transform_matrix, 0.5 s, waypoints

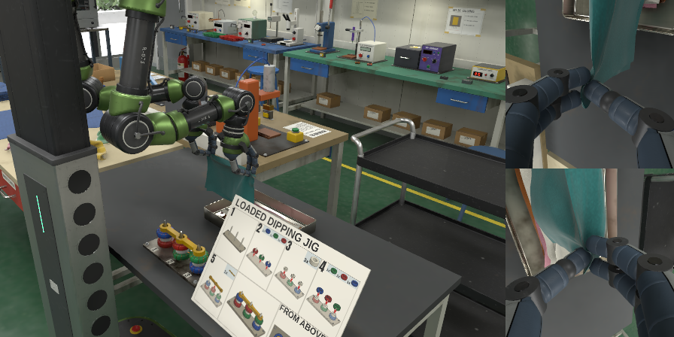R 364 -261 222, 48 -5 -88, 87 -9 48, 0, tips 0 -8 146, 12 5 147, -12 6 147. L 384 -58 221, 48 -5 -87, -87 8 -49, 0, tips 0 4 144, 12 -8 147, -12 -13 145. Base. Camera -624 -1131 814, 69 60 -41, 66 -75 2
right matrix: 0.100 0.871 0.481 0.364 0.995 -0.088 -0.048 -0.261 0.001 0.483 -0.876 0.222; gripper: 0.000; thumb: 0.000 -0.008 0.146; index: 0.012 0.005 0.147; middle: -0.012 0.006 0.147
left matrix: -0.094 -0.871 0.483 0.384 -0.996 0.082 -0.045 -0.058 -0.001 -0.485 -0.874 0.221; gripper: 0.000; thumb: 0.000 0.004 0.144; index: 0.012 -0.008 0.147; middle: -0.012 -0.013 0.145
base: 0.000 0.000 0.000

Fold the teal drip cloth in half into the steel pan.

right matrix: 0.098 0.863 0.496 0.343 0.995 -0.086 -0.048 -0.318 0.001 0.499 -0.867 0.221; thumb: 0.000 0.004 0.141; index: 0.012 -0.002 0.144; middle: -0.012 -0.002 0.143
left matrix: -0.092 -0.865 0.494 0.365 -0.996 0.077 -0.050 -0.115 0.005 -0.496 -0.868 0.220; thumb: 0.000 -0.001 0.142; index: 0.012 -0.002 0.144; middle: -0.012 -0.012 0.144
